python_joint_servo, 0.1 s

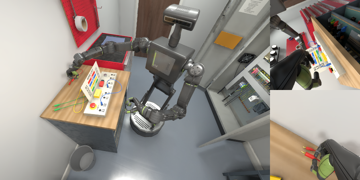R joints 53 63 -48 68 49 -66 65, 560 -564 941, 11 17 -98, 55 -83 -9, 0, tips 18 35 106, 19 54 107, 7 44 64, -10 41 58, -21 41 52. L joints 27 13 -17 102 85 -77 -129, 484 -11 1025, 65 -70 -31, 73 68 0, 15, tips 17 -25 106, 17 -68 108, 6 -43 74, -10 -40 66, -22 -39 60. Torso joints 468. Base. Camera 747 251 1630, -53 -38 -76, -66 75 8
right.servo_j([0.923, 1.097, -0.844, 1.195, 0.857, -1.152, 1.127])
right.gripper.move(0.000)
right.move_thumb(0.018, 0.035, 0.106)
right.move_index(0.019, 0.054, 0.107)
right.move_middle(0.007, 0.044, 0.064)
right.move_ring(-0.010, 0.041, 0.058)
right.move_little(-0.021, 0.041, 0.052)
left.servo_j([0.464, 0.224, -0.289, 1.783, 1.482, -1.339, -2.252])
left.gripper.move(0.015)
left.move_thumb(0.017, -0.025, 0.106)
left.move_index(0.017, -0.068, 0.108)
left.move_middle(0.006, -0.043, 0.074)
left.move_ring(-0.010, -0.040, 0.066)
left.move_little(-0.022, -0.039, 0.060)
torso.move(0.468)
base.move(0.000, 0.000, 0.000)

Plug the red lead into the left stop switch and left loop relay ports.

right.servo_j([0.974, 1.177, -0.842, 1.260, 0.968, -1.144, 1.125])
right.move_thumb(0.018, 0.036, 0.105)
right.move_index(0.019, 0.051, 0.106)
right.move_middle(0.007, 0.044, 0.066)
right.move_ring(-0.010, 0.042, 0.059)
right.move_little(-0.021, 0.040, 0.054)
left.servo_j([0.465, 0.224, -0.290, 1.784, 1.482, -1.340, -2.250])
left.gripper.move(0.016)
left.move_index(0.018, -0.068, 0.108)
left.move_ring(-0.010, -0.041, 0.065)
left.move_little(-0.021, -0.039, 0.059)
